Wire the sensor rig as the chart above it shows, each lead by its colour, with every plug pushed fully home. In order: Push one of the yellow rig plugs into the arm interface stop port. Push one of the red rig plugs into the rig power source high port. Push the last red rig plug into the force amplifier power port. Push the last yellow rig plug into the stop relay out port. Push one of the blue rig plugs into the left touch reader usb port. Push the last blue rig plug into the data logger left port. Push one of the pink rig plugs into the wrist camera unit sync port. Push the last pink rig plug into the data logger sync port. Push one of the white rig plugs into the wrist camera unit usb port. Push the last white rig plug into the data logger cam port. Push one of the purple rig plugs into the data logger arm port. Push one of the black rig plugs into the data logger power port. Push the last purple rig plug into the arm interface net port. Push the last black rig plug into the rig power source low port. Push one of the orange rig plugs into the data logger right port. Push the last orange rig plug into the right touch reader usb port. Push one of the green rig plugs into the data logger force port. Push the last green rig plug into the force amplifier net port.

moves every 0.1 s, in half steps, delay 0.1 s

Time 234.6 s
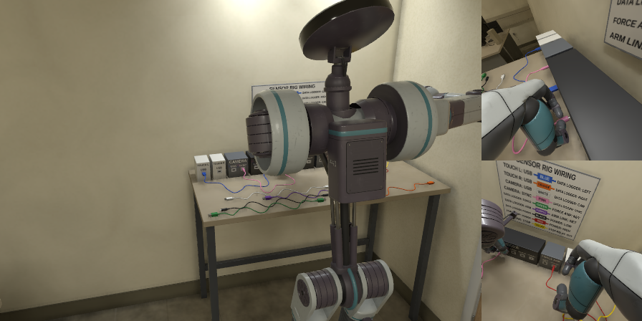C521 R638654712475597496483500599011t524536633i526580635m509554592e722587594 L558697728514595529596480518000t525456634i527430636m509444579e531617616

hold
hold
hold
hold
hold
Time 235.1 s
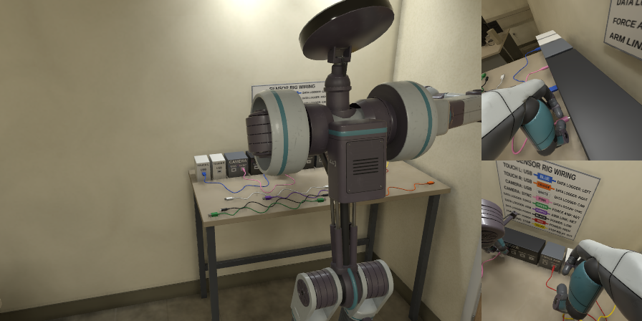C521 R638654712475597496483500599011t524536633i526580635m509554592e722587594 L558697728514595529596480518000t525456634i527430636m509444579e531617616

Lt500493497i501506497
Lt500498499i500502499
Lt500501500i500499500
hold
Lt500502500i500498500
Lt500503500i500497500m500501503
Lt500505500i499494500m500501507
Li499494500m500500507
Lm500500508
Lt500500499m500500507
